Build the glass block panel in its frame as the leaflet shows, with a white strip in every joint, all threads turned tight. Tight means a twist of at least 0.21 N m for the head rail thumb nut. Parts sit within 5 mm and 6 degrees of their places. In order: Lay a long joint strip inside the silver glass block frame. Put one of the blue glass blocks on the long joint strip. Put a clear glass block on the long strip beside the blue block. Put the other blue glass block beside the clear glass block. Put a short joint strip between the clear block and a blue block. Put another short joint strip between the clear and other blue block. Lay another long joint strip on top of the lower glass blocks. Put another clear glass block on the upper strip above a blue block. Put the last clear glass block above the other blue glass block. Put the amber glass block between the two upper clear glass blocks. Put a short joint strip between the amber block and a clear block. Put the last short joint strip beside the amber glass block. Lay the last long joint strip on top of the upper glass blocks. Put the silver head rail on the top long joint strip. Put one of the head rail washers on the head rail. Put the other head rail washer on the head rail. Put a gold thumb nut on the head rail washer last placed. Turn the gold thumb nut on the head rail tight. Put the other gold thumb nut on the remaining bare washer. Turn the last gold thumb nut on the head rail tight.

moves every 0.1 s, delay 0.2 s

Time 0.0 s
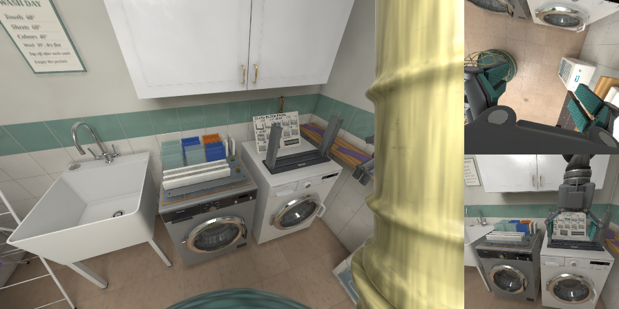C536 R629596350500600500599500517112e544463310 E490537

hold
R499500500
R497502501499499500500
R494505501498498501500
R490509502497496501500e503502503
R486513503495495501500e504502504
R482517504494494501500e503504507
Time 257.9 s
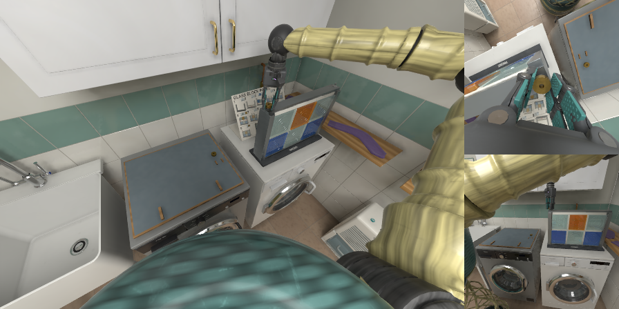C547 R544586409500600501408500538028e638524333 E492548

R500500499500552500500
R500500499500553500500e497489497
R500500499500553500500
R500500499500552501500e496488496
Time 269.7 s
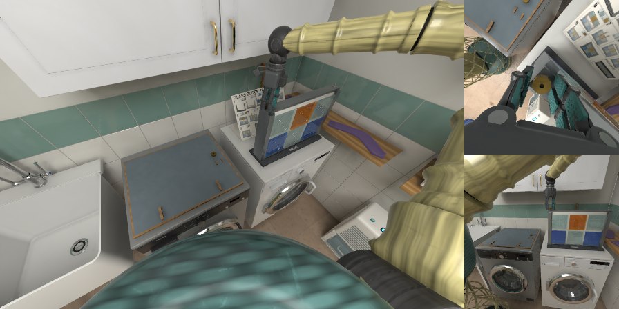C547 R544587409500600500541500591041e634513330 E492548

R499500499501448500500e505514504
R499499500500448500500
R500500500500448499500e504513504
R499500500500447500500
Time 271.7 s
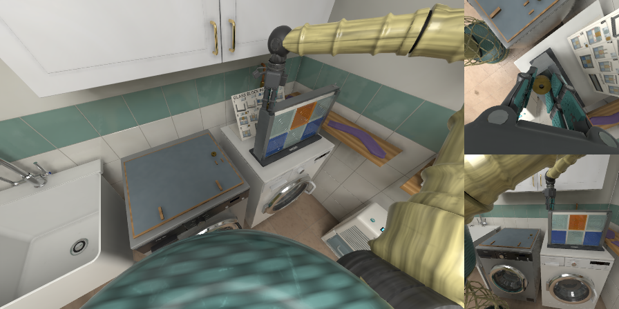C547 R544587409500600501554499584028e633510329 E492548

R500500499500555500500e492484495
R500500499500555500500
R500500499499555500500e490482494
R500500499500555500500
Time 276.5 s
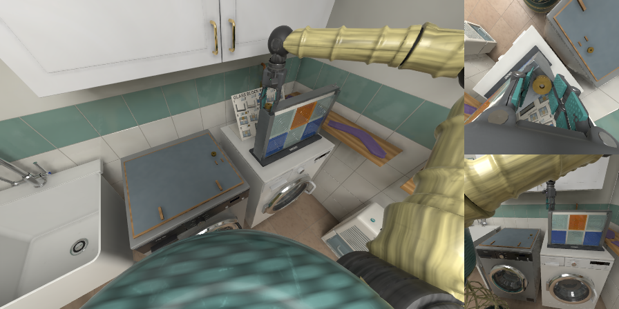C547 R544587409500600500411500546036e638523333 E492548

R500500499500541500500
R500500499500550500500e497490497
R500500499500552500500
R500500499500552500500e496489497
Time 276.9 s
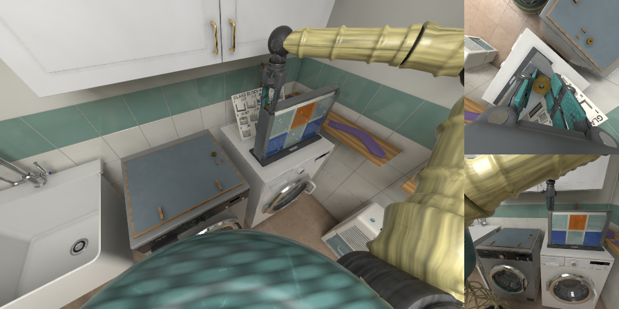C547 R544587409500600500435500576028e637520332 E492548

R500500499500553500500
R500500499500552500500e496488497
R500500499500552500500
R500500499500552500500e494487496
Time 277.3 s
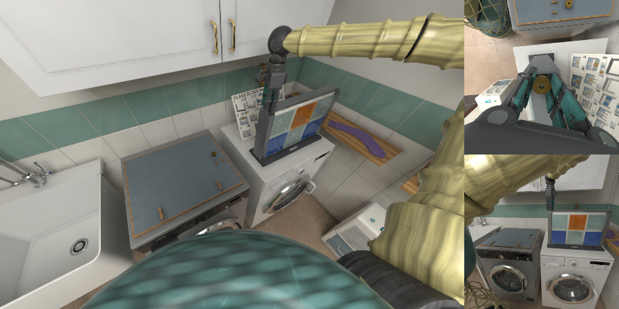C547 R544587409500600501507499600028e635515331 E492548

R500500499500552500500
R500500499500553500500e493485496
R500500499500554500500
R500500499500554500500e492484495
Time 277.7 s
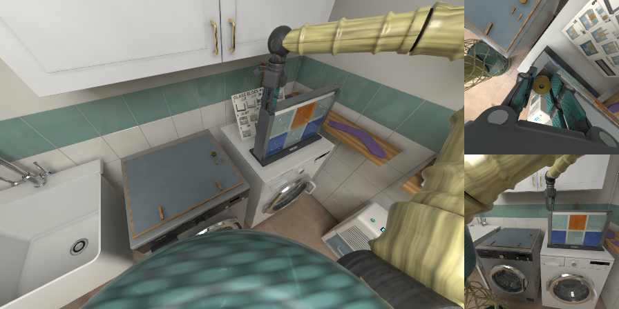C547 R544587409500600501575500566028e632508329 E492548

R500500499499555500500
R500500499500554501500e490482494
R500500499500554500500e489482494
R500500499500555500500
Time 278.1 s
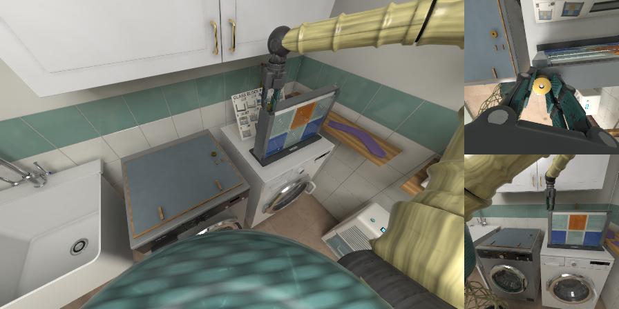C547 R544587409500600500600500491028e628501327 E492548

R500500499499555500500e485479493
R500500499500555500500
R500500499500555500500e482478493
R500500499500555500500
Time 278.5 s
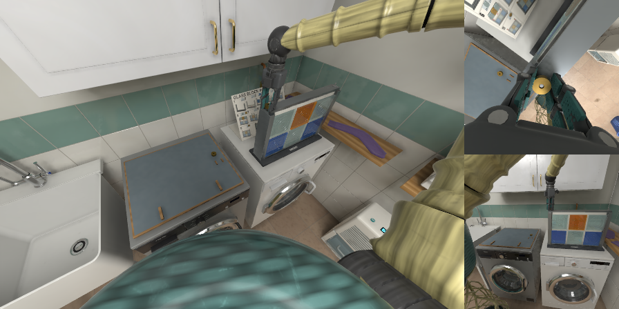C547 R544587409500600500561500421028e621492324 E492548

R500500499500555500500e478477492
R500500499500554500500
R500500499500554500500e472475492
R500500499500542500500
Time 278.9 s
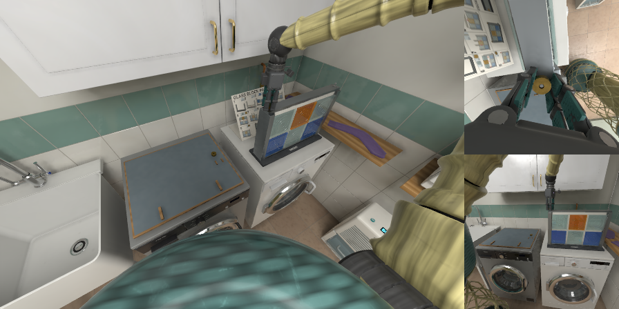C547 R544587409500600500484500401028e611482321 E492548

R500500499500520500500
hold
hold
R500500499500498500512
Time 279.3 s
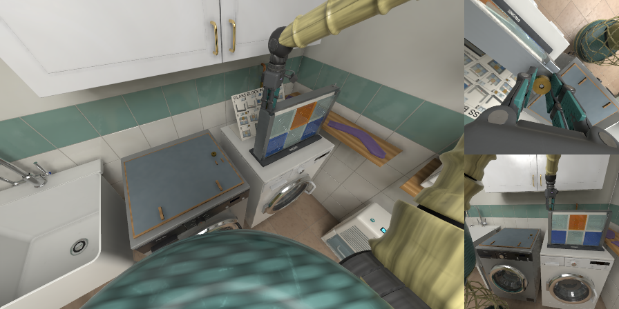C547 R544587409500600501440500420028e605477319 E492548

R500500499500493500500e505505502
R499500499500475500500e516513505
R500500500500456499500e524521508
R500500501500449500500
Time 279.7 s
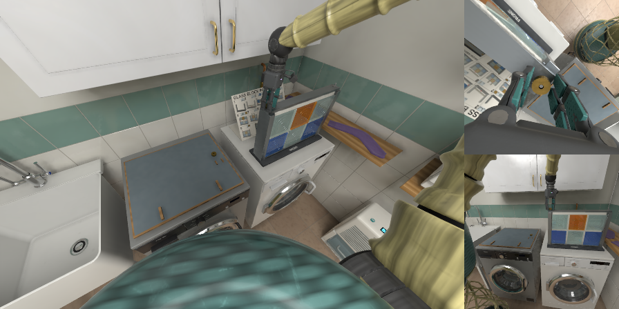C547 R544587408500600501448500415040e609479320 E492548

R500500501500448500500e525524508
R499499499500447500500
R499500499500447500500e521524508
R499500500500447500500
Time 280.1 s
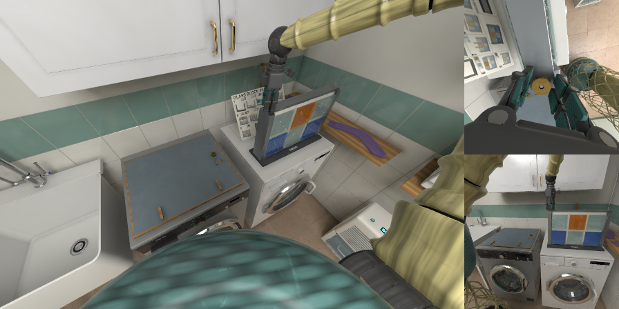C547 R544587409500600500521500402040e619489323 E492548

R500501500500447500500e517523507
R500500500500447500500
R499500499500447500500e514521506
R499499499500447500500
